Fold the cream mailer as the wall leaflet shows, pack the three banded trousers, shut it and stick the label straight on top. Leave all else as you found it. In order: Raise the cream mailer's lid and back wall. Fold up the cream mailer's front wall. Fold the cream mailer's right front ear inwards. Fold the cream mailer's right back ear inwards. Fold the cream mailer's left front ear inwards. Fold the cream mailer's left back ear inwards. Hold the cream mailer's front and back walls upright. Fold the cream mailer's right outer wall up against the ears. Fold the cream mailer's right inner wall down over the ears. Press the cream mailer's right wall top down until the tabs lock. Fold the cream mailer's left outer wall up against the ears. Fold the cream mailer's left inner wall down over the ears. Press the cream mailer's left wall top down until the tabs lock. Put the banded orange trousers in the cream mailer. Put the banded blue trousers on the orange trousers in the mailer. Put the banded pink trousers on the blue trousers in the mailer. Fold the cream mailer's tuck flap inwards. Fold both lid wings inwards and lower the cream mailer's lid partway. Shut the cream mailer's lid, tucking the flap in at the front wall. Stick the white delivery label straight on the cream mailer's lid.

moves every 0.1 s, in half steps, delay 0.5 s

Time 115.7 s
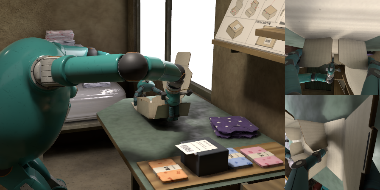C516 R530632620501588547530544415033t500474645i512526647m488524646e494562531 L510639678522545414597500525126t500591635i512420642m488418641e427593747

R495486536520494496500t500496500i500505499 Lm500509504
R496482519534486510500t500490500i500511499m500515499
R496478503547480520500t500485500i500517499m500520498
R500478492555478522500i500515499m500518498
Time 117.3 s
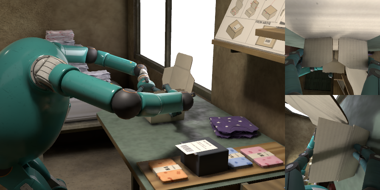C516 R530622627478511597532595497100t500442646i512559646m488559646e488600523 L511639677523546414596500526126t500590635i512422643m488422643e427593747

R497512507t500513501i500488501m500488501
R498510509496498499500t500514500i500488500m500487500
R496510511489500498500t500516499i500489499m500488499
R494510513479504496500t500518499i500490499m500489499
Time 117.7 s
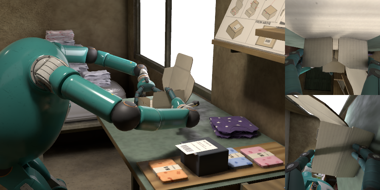C516 R531624625477504597531595504095t500444646i512556647m488556647e488604525 L511639677523546414597500526126t500590635i512422643m488422643e427593747

R493510516470508493500
R494512511477506494500
hold
hold
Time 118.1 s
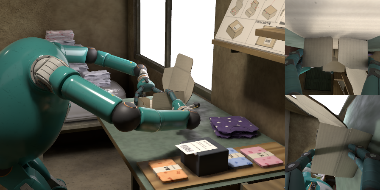C516 R532625626477506597532595502084t500445647i512546648m488546647e488603525 L511639677523546414596500526126t500590636i512422643m488422643e427593747

R504500509498492502500
R509488513500488502500t500515500i500500501m500498500
R506490511507490503500t500505500i500507500m500507500
R500500502511492504500t500495500i500512500m500513501
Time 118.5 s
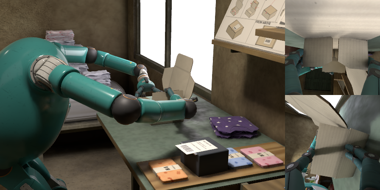C516 R531624628482520596536592487078t500446646i512540647m488541646e488597522 L510639677523546414596500526126t500590636i512422643m488422643e427593747

R501504494518490507500t500492499i500513499m500514500
R502506491524488510500t500497500i500508500m500504500
R504510489528490509500t500498499i500512499m500502499
R502510489528490509500t500505500i500499500m500496500
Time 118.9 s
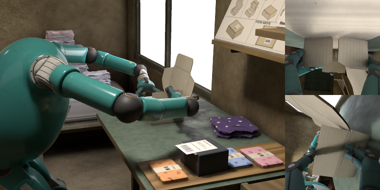C516 R533622629478519596536593490069t500453646i512540647m488539646e490598526 L510639677523546414596500526126t500590636i512422643m488422643e427593747

R501512496520492506500t500504500i500499500m500499500
R501514504t500507500i500495500m500497500
R501512506502496502500t500510500i500493500m500494500 Lt500485509i500510505m500512505
R501512506t500510499i500493500m500494500
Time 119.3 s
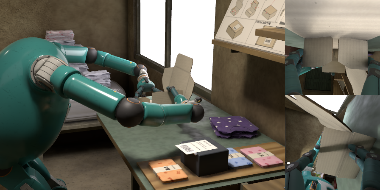C516 R533622627471503596531595506086t500448646i512550647m488551647e490606531 L510639677523546414597500526126t500590636i512422643m488422643e427593747

R501512506t500513499i500491500m500490500
R501510504500500500500t500512499i500489500m500489500
R501506504t500514498i500487499m500487499
R499502504496502499500t500514497i500486498m500486498
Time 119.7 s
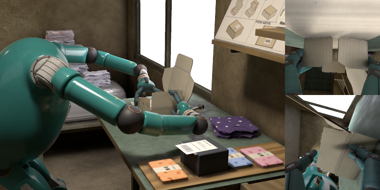C516 R534624626467491594527594519078t500453645i512548646m488548646e491611536 L511639677523546414597500526126t500590636i512422643m488422643e427593747

R497500507485504495500t500494501i500500501m500499500e502472477
R496498509474508493500m500504501
R494494511470510492500i500508502
R494496511469510490500t500495501i500508501m500505501
